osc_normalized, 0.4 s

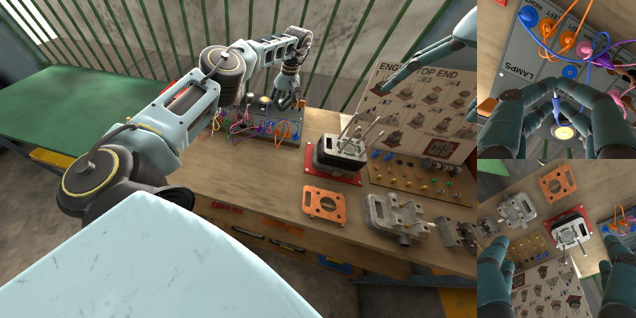R 548 -24 1170, 0 0 -100, 0 100 0, 112, tips 19 -66 131, 19 66 131, -19 66 131, -19 -66 131. L 642 306 936, 0 -1 -100, -80 60 0, 0, tips 19 7 130, 19 -6 130, -19 -11 131, -19 11 131. Base. Head 43 54. Camera 109 51 1343, 43 40 -81, 68 -74 0

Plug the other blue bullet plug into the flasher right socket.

[0.003, -0.003, -0.001, 0.000, 0.000, 0.000, -1.00, 0.000, 0.000, 0.000, 0.000, 0.000, 0.000, 0.000, 0.000, 0.000, 0.000, 0.000, 0.000, -0.121, -0.033, 0.004, 0.005, 0.012, -0.051, 1.00, 0.000, 0.000, 0.000, 0.000, 0.000, 0.000, 0.000, 0.000, 0.000, 0.000, 0.000, 0.000, 0.000, 0.000, 0.000, 0.000, 0.000]
